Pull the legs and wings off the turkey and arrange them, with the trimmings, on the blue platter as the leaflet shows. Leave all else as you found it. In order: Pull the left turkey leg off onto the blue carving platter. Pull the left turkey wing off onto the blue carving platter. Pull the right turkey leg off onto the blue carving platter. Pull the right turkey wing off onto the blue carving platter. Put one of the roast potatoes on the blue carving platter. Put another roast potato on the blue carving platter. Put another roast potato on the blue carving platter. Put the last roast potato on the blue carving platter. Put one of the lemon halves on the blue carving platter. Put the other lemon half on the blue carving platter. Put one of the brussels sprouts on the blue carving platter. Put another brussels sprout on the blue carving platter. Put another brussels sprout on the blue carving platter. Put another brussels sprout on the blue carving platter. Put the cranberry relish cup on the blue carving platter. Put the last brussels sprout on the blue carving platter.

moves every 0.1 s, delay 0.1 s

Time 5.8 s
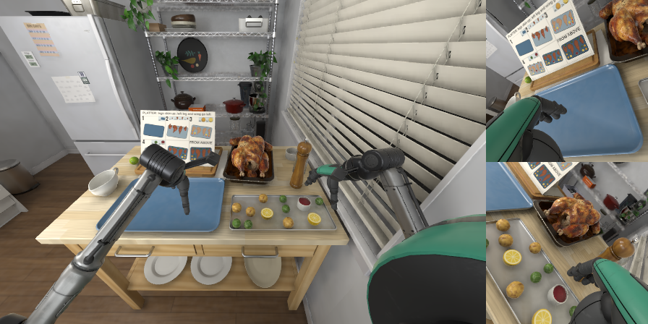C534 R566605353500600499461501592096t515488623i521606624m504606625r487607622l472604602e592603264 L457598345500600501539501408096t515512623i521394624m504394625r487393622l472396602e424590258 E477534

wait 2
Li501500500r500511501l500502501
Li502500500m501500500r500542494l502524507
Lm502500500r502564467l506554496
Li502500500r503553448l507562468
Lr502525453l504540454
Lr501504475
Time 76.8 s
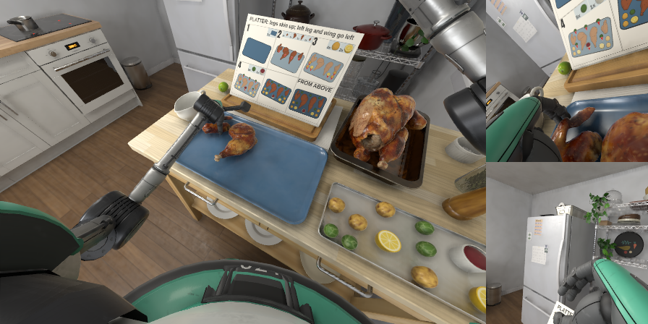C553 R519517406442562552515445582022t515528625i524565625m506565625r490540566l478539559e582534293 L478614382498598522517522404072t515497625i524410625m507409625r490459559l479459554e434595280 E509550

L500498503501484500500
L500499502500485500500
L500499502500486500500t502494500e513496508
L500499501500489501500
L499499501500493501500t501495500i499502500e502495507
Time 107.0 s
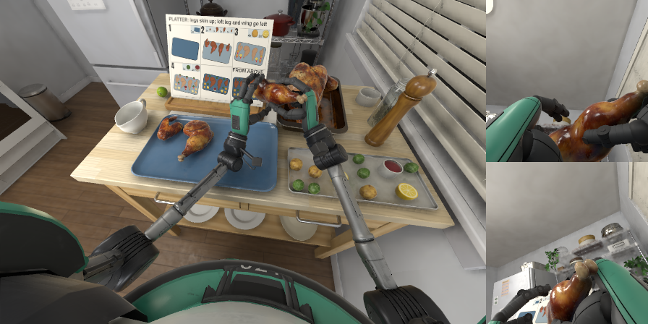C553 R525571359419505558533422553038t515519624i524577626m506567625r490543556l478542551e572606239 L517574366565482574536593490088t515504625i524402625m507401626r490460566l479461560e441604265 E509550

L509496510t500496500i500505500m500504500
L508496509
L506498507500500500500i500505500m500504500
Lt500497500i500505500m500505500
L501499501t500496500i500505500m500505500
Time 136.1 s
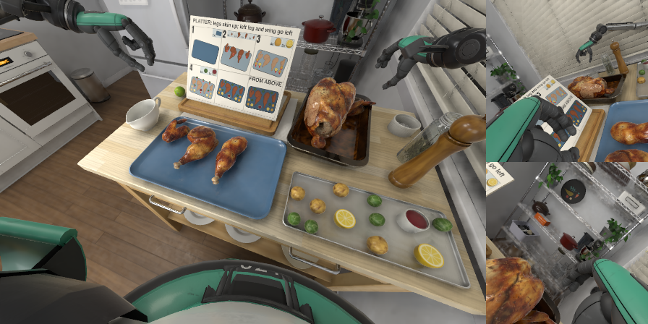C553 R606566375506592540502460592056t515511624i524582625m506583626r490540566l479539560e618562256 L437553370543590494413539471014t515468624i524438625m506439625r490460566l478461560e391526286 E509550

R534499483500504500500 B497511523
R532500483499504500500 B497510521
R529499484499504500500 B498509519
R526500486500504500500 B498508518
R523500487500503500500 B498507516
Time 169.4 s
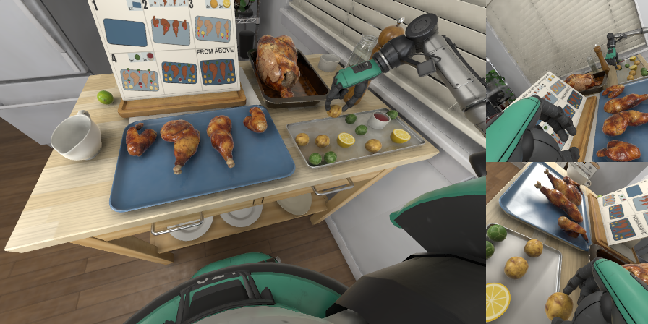C555 R578588363500600500400500507020t515521624i516570625m506543567r490540560l479539554e613556284 L390536328542590511431539439014t515468624i524438625m506439625r490460566l479461560e379521235 E486549

hold
hold
R492493496500502500500i502484496m500501498r500501498l500501498
R482487491500504500500
R468485484500505500500
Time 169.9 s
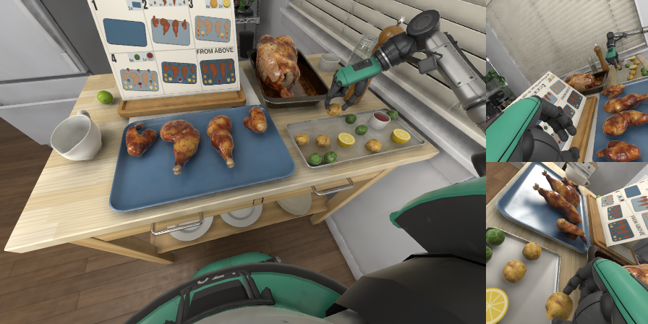C555 R576586362500600500400500509020t515521624i516570625m506544564r490541557l478541552e613556284 L390536328542590511431539439014t515468624i524438625m506439625r490460566l478461560e379521235 E486549

R456487479500506500500
R449490476500505500500m500501499r499501499l500501500
R447493475500504501500e503498496
R447495475500504501500
R447496475500504501500
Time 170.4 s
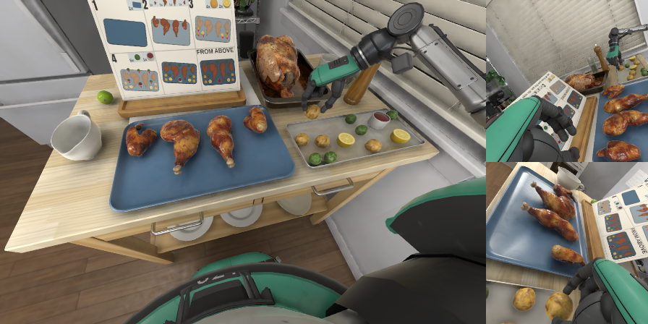C555 R552581351501600500402501518021t515522624i516570625m506545562r490542556l478542551e616554280 L390536328542590511431539439014t515468624i524438625m506439625r490460566l478461560e379522235 E486549

R446497475500504501500
R447497475500503501500
R447498476500503501500
R447498476500503501500
R447499475500503501500
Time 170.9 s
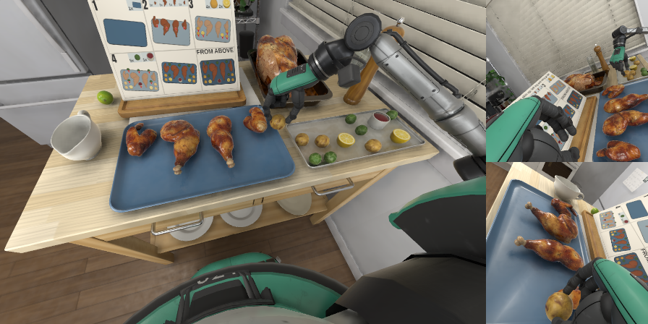C555 R522580337500600500403500524021t515522624i516570625m506545562r489542556l478542551e609561287 L390537328542590511431539439014t515468624i524438625m506439625r490460566l478461560e379521235 E486549

R447500475500503500500
R447501475500503500500
R447500475500503501500
R448501475500503501500
R447501475501503501500
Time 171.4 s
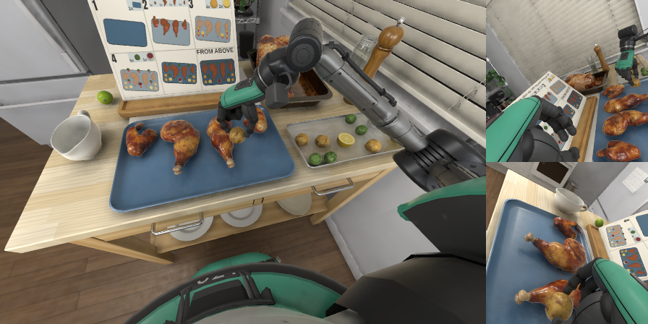C555 R494580324500600500405500530021t515522624i516570625m506545562r489542556l478542551e591569299 L390537328542590511431539439014t515468624i524438625m506439625r490460566l479461560e379521235 E486549

R447502475501503500500
R447502475500503500500
R448503475500503501500
R448504475500503501500t502518496r500501500
R448505475500504501500
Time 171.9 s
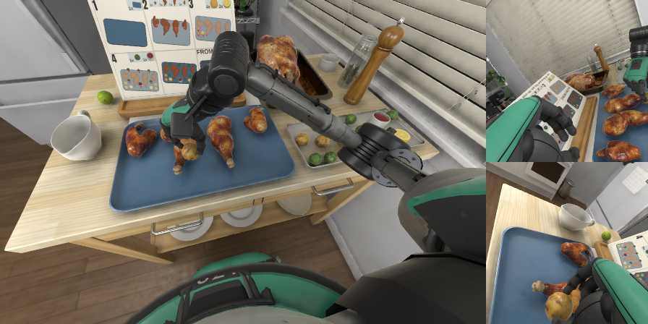C555 R470581312500600500406500534021t515522624i516570625m506545562r489542556l478542551e570572305 L390537328542590511431539439014t515468624i524438625m506439625r490460566l478461560e379521235 E486549

R447506475500504500500
R447507476501504501500
R448509476501504501500
R453516478500506501500
R460522481500507501500
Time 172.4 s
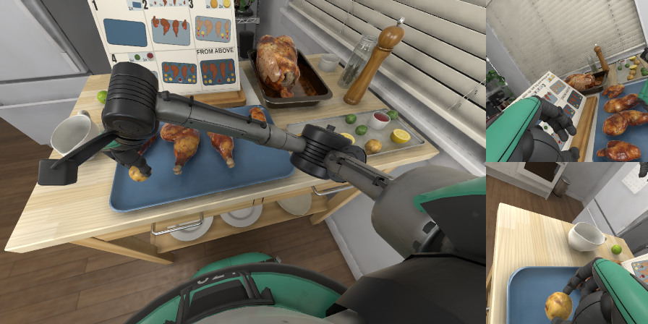C555 R440586298501600500409501542021t516522624i516570625m506545562r490543556l478542551e539572304 L390537328542590511431539439014t515468624i524438625m506439625r490460566l478461560e379521235 E486549

R476527488500505501500
R491528496t502513497i501487497e499508495
R500524501t500504499i500496499
R502517501t500499500i500501500
R501509500
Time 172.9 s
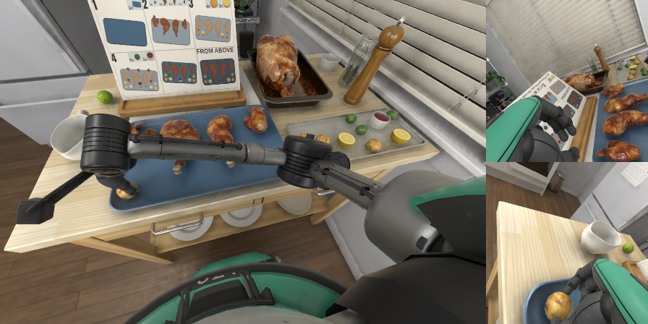C555 R434597295500600500411500546022t516521624i515571625m506545562r490543556l478542551e535575301 L390536328542590511431539439014t515468624i524438625m506439625r490460566l478461560e379521235 E486549

Rt500498500i501502500
Rt500498500i501502500
Rt500495500i500505500m500499502r500499501l500499501
Ri499505500m500499506r500500503l500500503
Rt499497500m500500507r500498506l500499504
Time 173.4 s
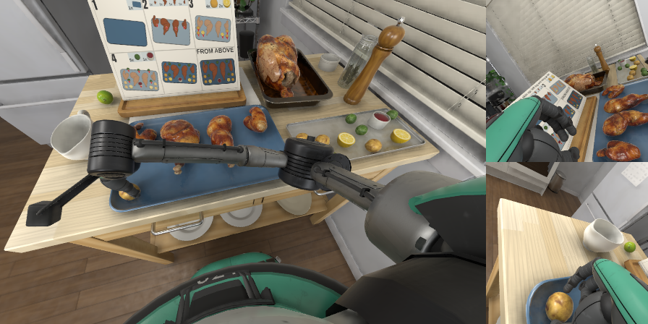C555 R434599295500600500411500546028t516517624i516575625m506545563r490543557l478542552e536576301 L390536328542590511431539439014t515468624i524438625m506439625r490460566l478461560e379521235 E486549

R500498500m500500506r500499503l501498506
R500490500m500500506r501497504
R501480500t500498500i500503500m500499505r500499505l501500502
R504472501500496500500t500497500l500500502
R510470503500492500500i500503500r500500502
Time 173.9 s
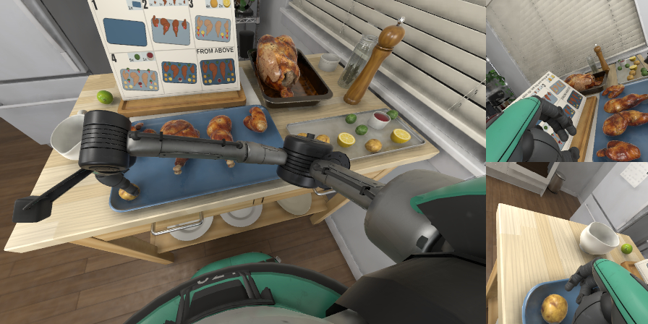C555 R434594295500600500411500546032t515514624i515579625m506544573r490540564l478540558e535575301 L390536328542590511431539439014t515468624i524438625m506439625r490460566l478461560e379521235 E486549

R525474509500488499500r500500501
R540480514500485499500l501499501
R551486517500486500500
R554490518500487500500
R555493518500489499500
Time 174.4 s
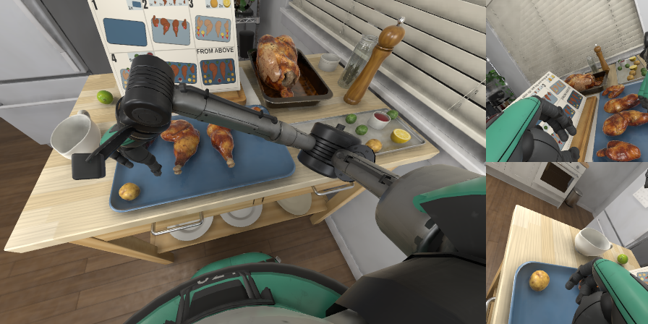C555 R454583302499600501403499523035t515512624i515581625m506544574r490540566l479539560e553572307 L390536328542590511431539439014t515468624i524438625m506439625r490460566l478461560e379521235 E486549

R554494518499490499500
R554496518499490499500
R554496519499491499500
R555497519500491499500
R555498518500491499500
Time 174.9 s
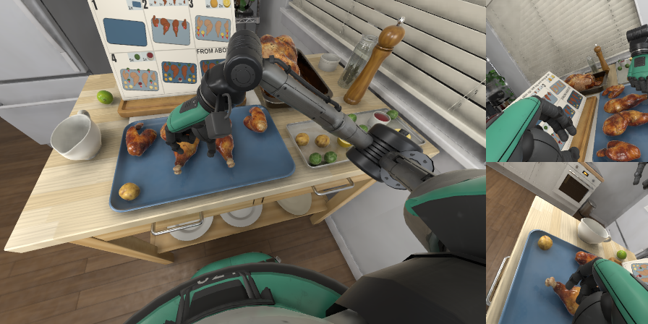C555 R479580311500600500400500508035t515512624i515581625m506544574r490540566l479539560e575571304 L390536328542590511431539439014t515468624i524438625m506439625r490460566l478461560e379521235 E486549

R555499518499492499500
R555499519499492499500
R555500519499492499500
R555500519500492499500
R555501519500491499500e534481478
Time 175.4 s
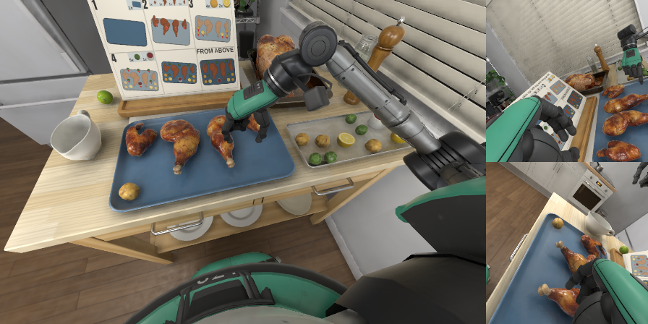C555 R507580320500600501400500493035t515512624i515581625m506544574r490540566l479539560e598566294 L390536328542590511431539439014t515468624i524438625m506439625r490460566l478461560e379521235 E486549

R555502519499491499500
R555502519499492499500
R555503519499491499500
R555504519499491499500
R554505519500490500500
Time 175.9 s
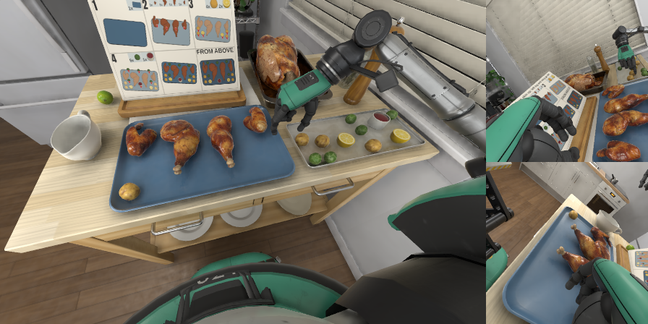C555 R535581330500600500403500478035t515512624i515581625m506544574r490540566l479539560e613558284 L390536328542590511431539439014t515468624i524438625m506439625r490460566l478461560e379521235 E486549

R554507518500489499500
R554509518500488499500
R551512517499486499500
R545514515499485499500
R530514510500487499500
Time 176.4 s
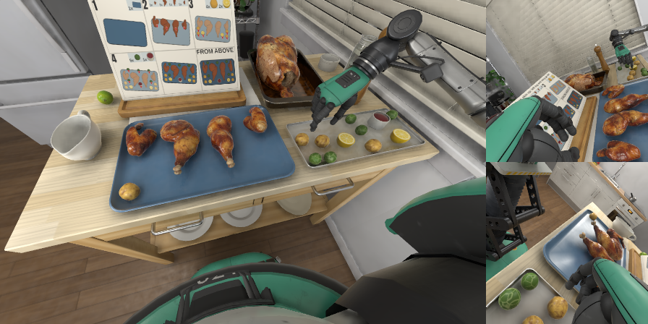C555 R562585339499600500410499457035t515512624i515581625m506544574r490540566l479539560e617554280 L390536328542590511431539439014t515468624i524438625m506439625r490460566l478461560e379521235 E486549

R514511505500490499500
R504506502
R501502500
hold
hold
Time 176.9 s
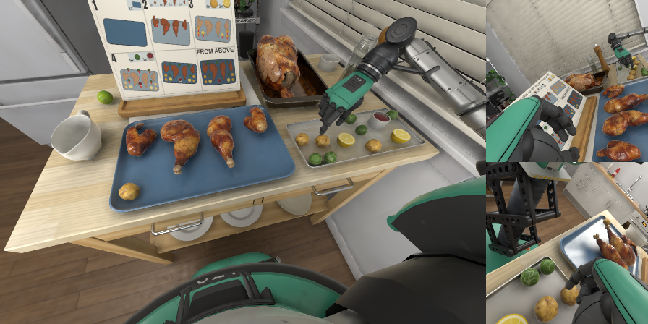C555 R568589341500600500415500447035t515512624i515581625m506544574r490540566l479539560e615556282 L390536328542590511431539439014t515468624i524438625m506439625r490460566l478461560e379521235 E486549

R501508500
R501517500500500499500
R500523500
R500523500t500503500i500497500
R500521500t500505500i500495500
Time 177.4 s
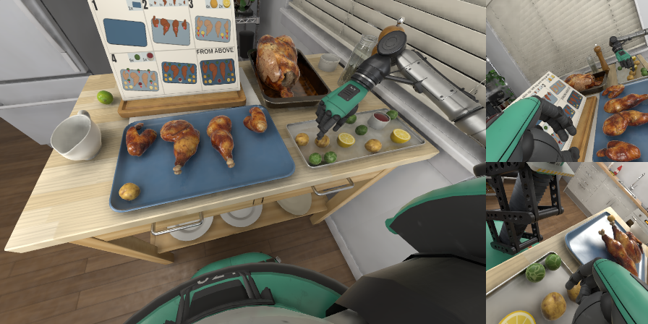C555 R568596341501600500415501447035t515512624i515581625m506544574r490540566l479539560e615557281 L390536328542590511431539439014t515468624i524438625m506439625r490460566l479461560e379521235 E486549

R500517499t500505500
R500510499t500504500i500495500
Rt500504500i500496500
Ri500496500
R500498500t500504500i500496500
R500492500t500502500i500497500
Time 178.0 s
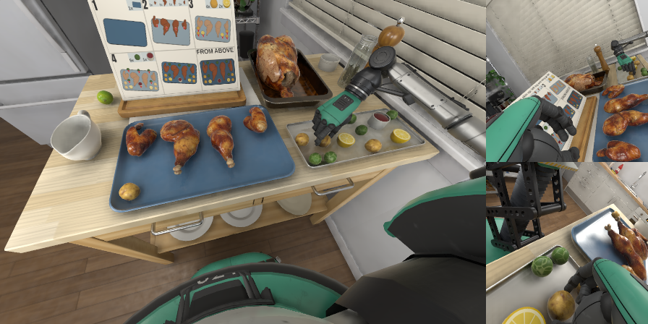C555 R568602341501600500415501447026t515518624i515574625m506544574r490540566l479539560e615559280 L390536328542590511431539439014t515468624i524438625m506439625r490460566l478461560e379521235 E486549

R500485500t501509499i501491499m500500498r500501498l500501498
R500476500t501516497i502485497m500500497r500500497l501500497
R500470500t501517496i502484496m500500497
R500473499t501519496i502482496m500500497r500500497l501500497e501491504
R500481499t501518496m500500497r500500497
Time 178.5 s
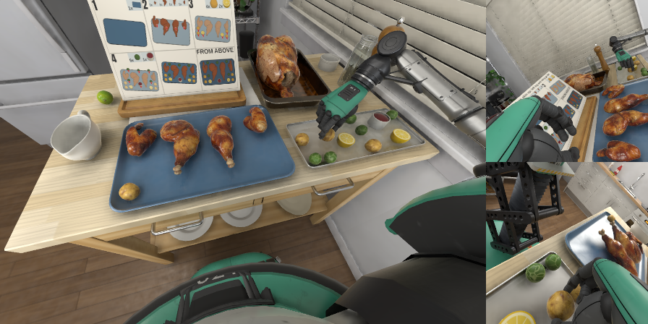C555 R568593341501600500415501447023t515520624i516572625m506544571r490540563l479539557e615557281 L390536328542590511431539439014t515468624i524438625m506439625r490460566l478461560e379521235 E486549

R501491500m500500497l500500498
R500497500m500500497r500500497l500500498
hold
Rm500500497r500501497l500501498
R499498499499499500500
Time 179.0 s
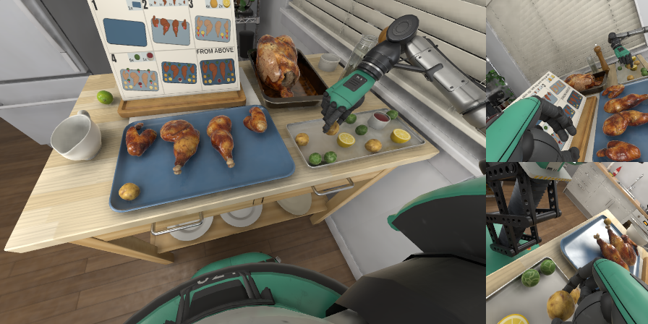C555 R568588341501600500415501447022t515520624i516572626m506544567r490540559l479539554e615555282 L390536328542590511431539439014t515468624i524438625m506439625r490460566l479461560e379521235 E486549

R495491497499496500500m500500497r500501498l500501498
R489483494500493500500e497495507
R475481486500490500500e497493507
R461483478500488500500m500501499r499501499l500501499e494498509
R452491472500488500500e492500511
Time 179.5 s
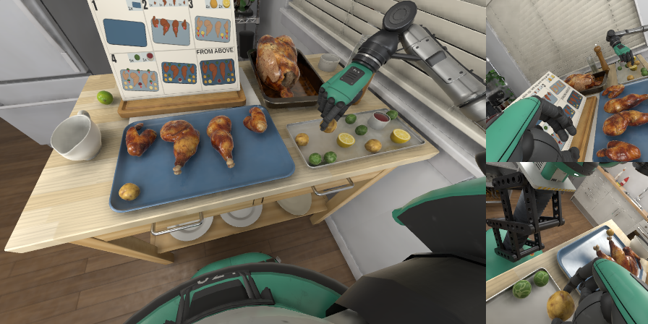C555 R558581336501600500423500436023t515520624i516572626m506544563r490541557l478541551e613554285 L390537328542590511431539439014t515468624i524438625m506439625r490460566l478461560e379522235 E486549

R450499472500489500500e490503512
R451507472499489501500t502518496r500502499
R453513473499488501500
R460524477499487501500
R468532483500488501500
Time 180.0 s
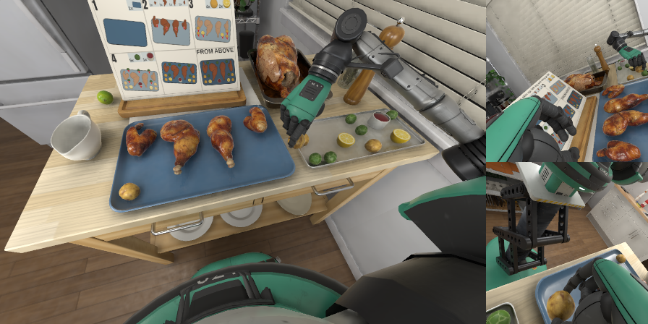C555 R536584323501600500437500422023t515520624i516572626m506545563r490543556l478542551e607558291 L390536328542590511431539439014t515468624i524438625m506439625r490460566l478461560e379521235 E486549

R482534490500492501500
R494530496t501513498i501487497
R500523499t500504499i500495499
R501516500t500499500i500501500
R501508500t500499500i500501500
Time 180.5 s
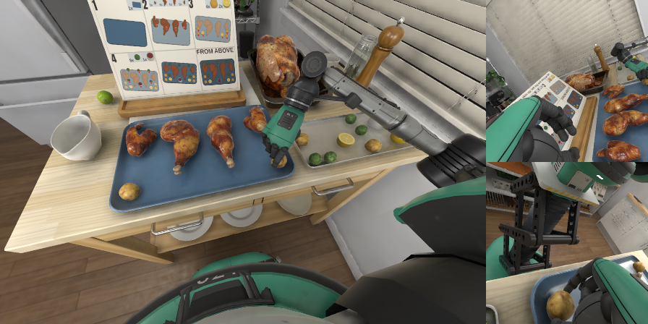C555 R529599319500600499445500417024t515519624i515573626m506545563r490543556l478542551e603565291 L390536328542590511431539439014t515468624i524438625m506439625r490460566l478461560e379521235 E486549

R500503500t500499500i500502500
Rt500498500i500502500
Rt500496500i500504500
hold
R500498500t500498500m500499503r500498502l500499502
R500490500m500499507r500499504l500499503
R500481500t500499500i500503500m500498507r500498507l501497504
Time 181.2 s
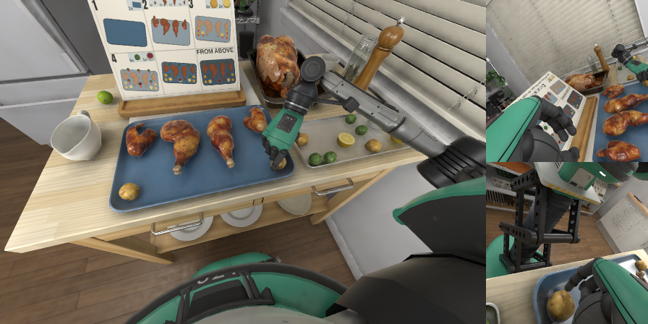C555 R529600319500600500444500417031t515515624i515578626m506544563r490543556l478541551e603565291 L390536328542590511431539439014t515468624i524438625m506439625r490460566l478461560e379521235 E486549

R502471500500501500500t500498500m500500506l501499505
R506466501500503500500i500503500m500500505r500500504
R521468504500506500500t500498500r500500502l500500503
R537474507500508500500r500500502
R548481510500509500500l500500502
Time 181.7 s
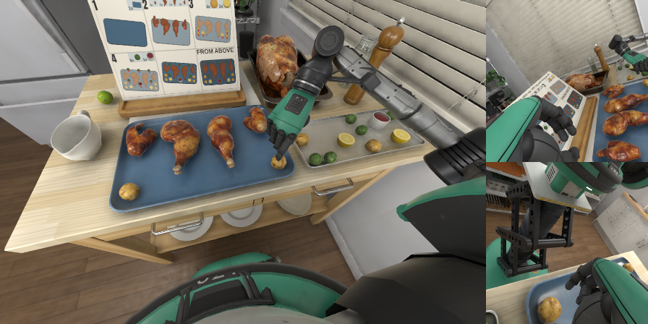C555 R533587320500600500441500419034t515513624i515581626m506543573r490541563l479539557e605561291 L390537328542590511431539439014t515468624i524438625m506439625r490460566l478461560e379521235 E486549

R551487511500508500500m500500501r500500502
R552492511499506500500r500499501e524474477
R552494512499505500500r500499501
R552496512500506499500
R553498511500506499500
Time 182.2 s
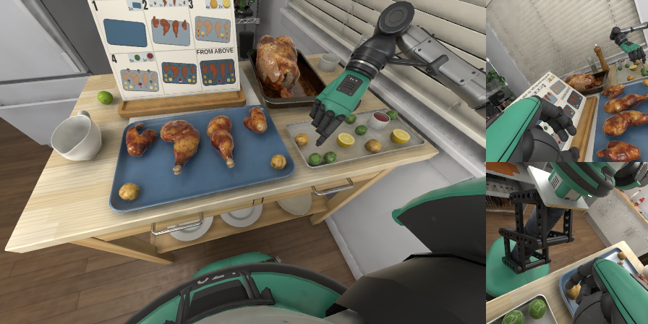C555 R559580326499600499431499428035t515512624i515581626m506543574r490540566l478539559e618548280 L390537328542590511431539439014t515468624i524438625m506439625r490460566l478461560e379522235 E486549

R553499511500505499500
R553501511500505500500
R552504512500506500500
R552506512500507499500
R550510511500507499500
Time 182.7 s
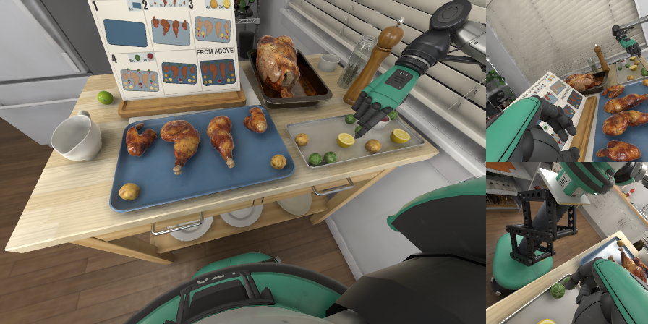C555 R586580332499600500423499436035t515512624i515581626m506543574r490540566l478539559e623539272 L390537328542590511431539439014t515468624i524438625m506439625r490460566l478461560e379522235 E486549

R546514510500507499500
R533517507500507499500
R518516504500506499500
R507510502500504499500
hold
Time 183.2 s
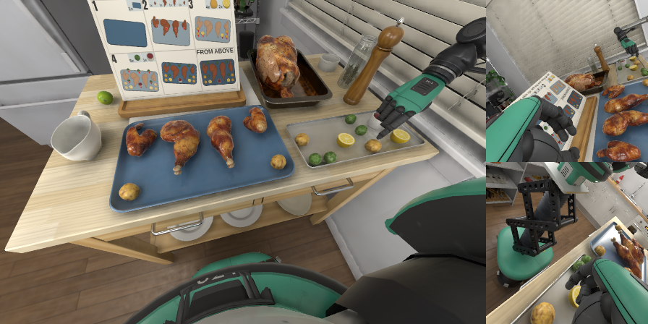C555 R606587336499600500416499446035t515512624i515581626m506543574r490540566l478539559e624539271 L390537328542590511431539439014t515468624i524438625m506439625r490460566l478461560e379522235 E486549

hold
R500500499
hold
R500501500
R501509501
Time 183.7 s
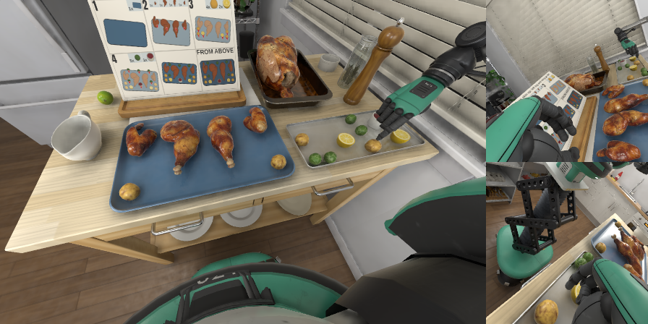C555 R607588336500600500415499447035t515512624i515581626m506543574r490540566l478539559e624539271 L390537328542590511431539439014t515468624i524438625m506439625r490460566l478461560e379522235 E486549

R502517502501500499500
R502523502
R501524502t500503500i500497500
R501522501t500505500i500495500
R500518501
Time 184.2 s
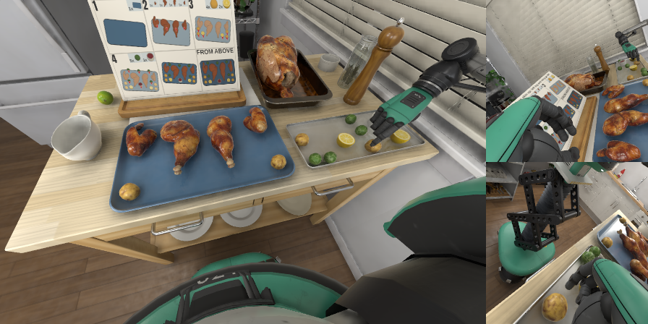C555 R607598337500600500415500447033t515513624i515580626m506543574r490540566l478539559e623542272 L390537328542590511431539439014t515468624i524438625m506439625r490460566l479461560e379522235 E486549

R500510500t500504500i500495500
Rt500504500i500495500
Rt500504500i500495500
R500498500t500504500i500498500
R500492500i500495499
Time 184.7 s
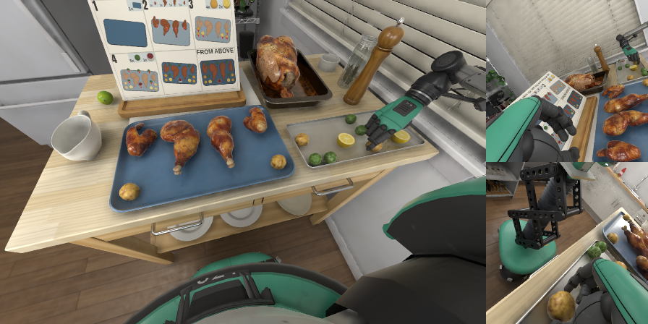C555 R607602337501600500415501447025t515518624i515574626m506543574r490540566l478539559e623543272 L390537328542590511431539439014t515468624i524438625m506439625r490460566l478461560e379522235 E486549

R500485500t501510498i501489497m500500497r500500498l501500498
R500476500t501516497i502482496r500500497
R500470499t501517496m500500497l501500497
R500473499t501518496i502483496m500500497r500500497
R500482499m500500497r500500497l500500498
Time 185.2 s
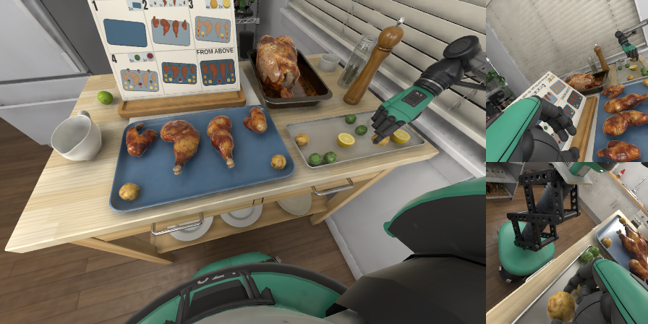C555 R607593337501600501415501447023t515519624i515572625m506543571r490540564l479539557e623541272 L390537328542590511431539439014t515468624i524438625m506439625r490460566l478461560e379522235 E486549

R500491500m500500497l500500498
Rm500500497r500500497l500501498
hold
Rm500500497r500501497l500501498
R499498500
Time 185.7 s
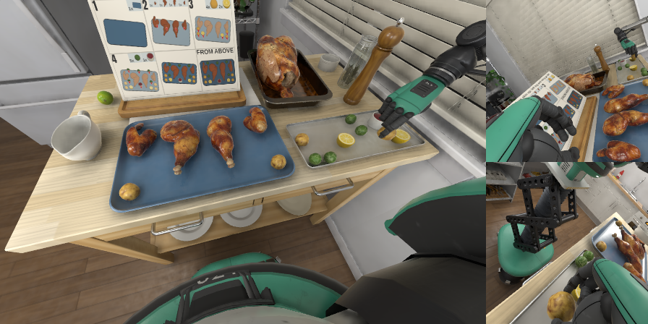C555 R607588337500600500415501447023t515520624i515572625m506543567r490540560l479540554e624540272 L390537328542590511431539439014t515468624i524438625m506439625r490460566l479461560e379522235 E486549

R491493499500498500500m500500497r500501498l500501498
R481488497500496500500
R465487495500495500500
R452488493500495500500m500501499r499501499l500501499
R445491492500495501500
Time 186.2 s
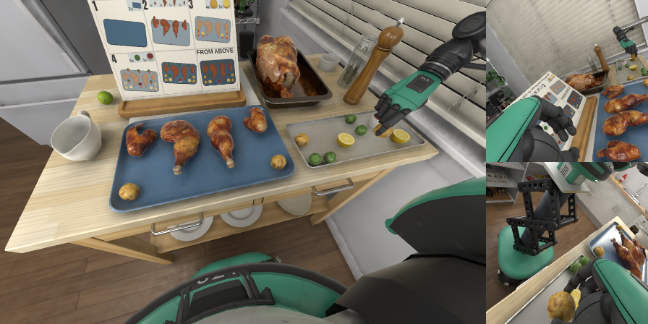C555 R600584336501600500418501443023t515520624i515572625m506543564r490541557l478542552e623539272 L390537328542590511431539439014t515468624i524438625m506439625r490460566l478461560e379522235 E486549

R444493491500496501500
R443495492500496501500m500501500r500502499e494511511
R443496492500497501500e491515515
R443497492500497501500e487520519
R443498491499497501500e484522521
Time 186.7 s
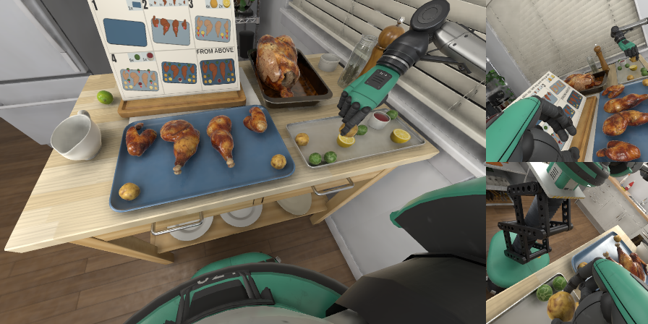C555 R571581332501600501422501437024t515520624i515572625m506545563r490543556l478542551e621544276 L390536328542590511431539439014t515468624i524438625m506439625r490460566l478461560e379521235 E486549

R443498492500497501500
R443498492500498500500
R443499492500498500500
R443500492500497501500
R444499492
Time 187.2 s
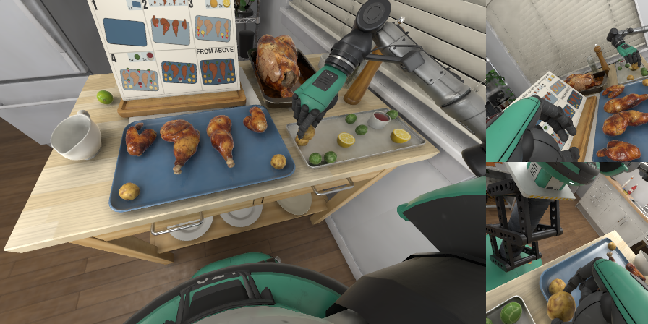C555 R538580327501600500426501433024t515520624i515572625m506545563r490543556l478542551e606558292 L390536328542590511431539439014t515468624i524438625m506439625r490460566l478461560e379521235 E486549

R444499491500498501500
R444500491500497501500
R443501492
R443502492500498501500e460505521
R443502492500497500500
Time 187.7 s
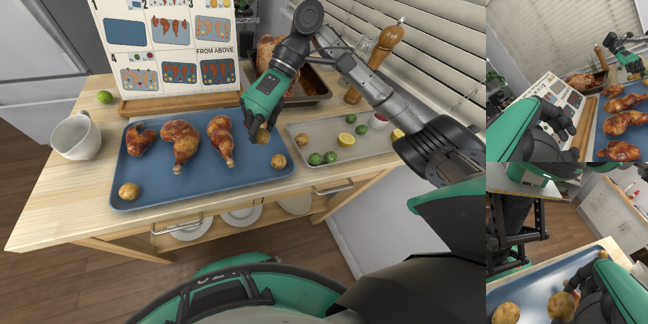C555 R512580323500600500429500430024t515520624i515572625m506545563r490543556l478542551e590563302 L390536328542590511431539439014t515468624i524438625m506439625r490460566l478461560e379521235 E486549

R444502492501497500500
R444502492501498501500
R444502492500498501500
R444503492500497501500
R444503492501497501500
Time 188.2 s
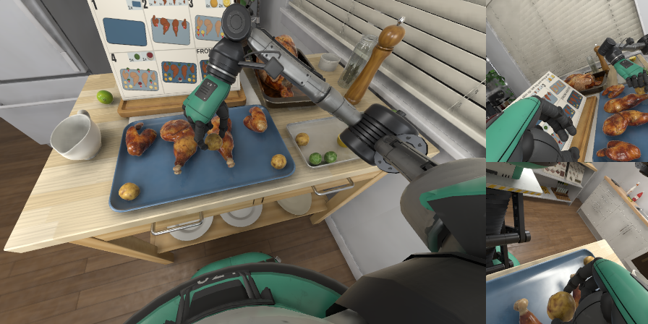C555 R480581318501600499433500426024t515520624i515572625m506545563r490543556l478542551e561564311 L390536328542590511431539439014t515468624i524438625m506439625r490460566l478461560e379521235 E486549

R444505492501497501500
R444505492500497501500
R444506492500497501500
R444508492500496501500e451485493
R445510492500496501500e453476492
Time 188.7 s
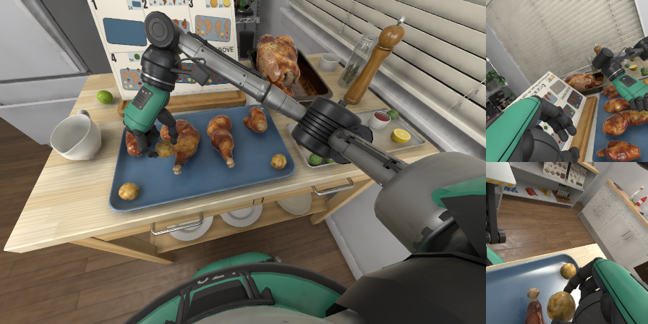C555 R453584314501600499437500422024t515520624i515572625m506545563r490543556l478542551e540561310 L390536328542590511431539439014t515468624i524438625m506439625r490460566l478461560e379521235 E486549

R449515493500495501500e455472490
R457521495501494501500e459474486
R475527498501496502500e475487490
R491527501t500513498i501487498e492498496
R500523503t500505499i500496499e501504500
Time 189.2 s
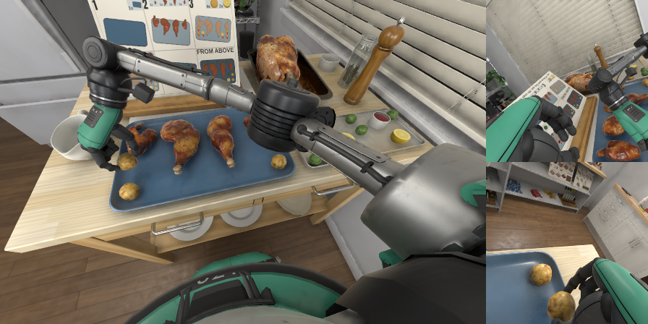C555 R430593311501600500444500417024t515520624i515572625m506545563r490543556l478542551e518549305 L390537328542590511431539439014t515468624i524438625m506439625r490460566l478461560e380521235 E486549

R502516502500500501500t500499500i500501500e502503501
R501508501t500499500
Rt500498500i500501500
R500500500t500498500i500502500
Rt500497500i500503500
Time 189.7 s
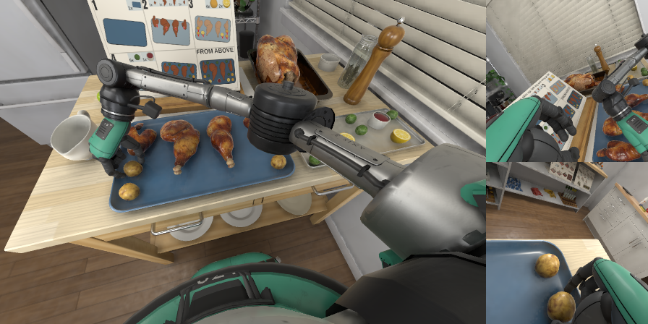C555 R430600311500600500444500417027t515517624i515574625m506545563r490543556l478542551e518550304 L390537328542590511431539439014t515468624i524438625m506439625r490460566l478461560e379521235 E486549

Ri500503500m500500501
Rt500499500m500499505r500499502l500500503
R500494500i500502500m500498507r500498506l500499504
R500484499m500498508r500498504l501497506e502488504
R503473500m500500506r500498506l500498503e505478508
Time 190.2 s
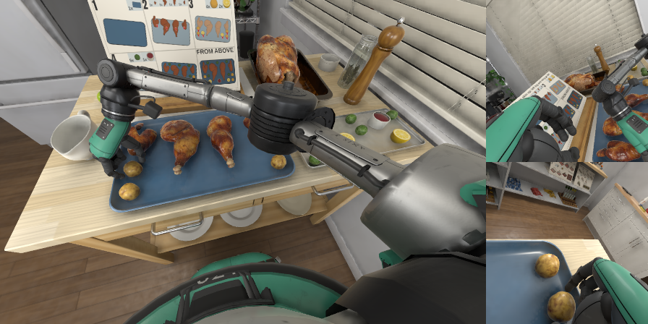C555 R430600311500600500444500417030t515515624i515577625m506544567r490542558l478542553e518550305 L390537328542590511431539439014t515468624i524438625m506439625r490460566l478461560e379521235 E486549

R508466502r500499505l500499502e510471511
R520466505m500501502l500500502e523476515
R537474509e541486519
R551482512m500500501r500500501e552495520
R557487514r500500501l501500501e556498516
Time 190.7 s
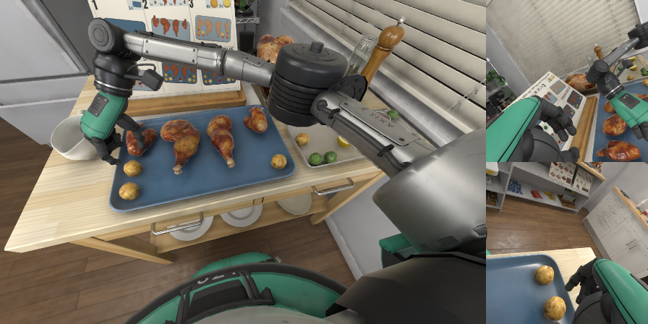C555 R441584314500600500444500417031t515515624i515578625m506544574r490540565l478540558e534539314 L390536328542590511431539439014t515468624i524438625m506439625r490460566l478461560e380521235 E486549

R558491514e554500512
R557493514e553500507
R557495514l500499501e551501503
R557495514500500499500e549500499
R558497513e549502495
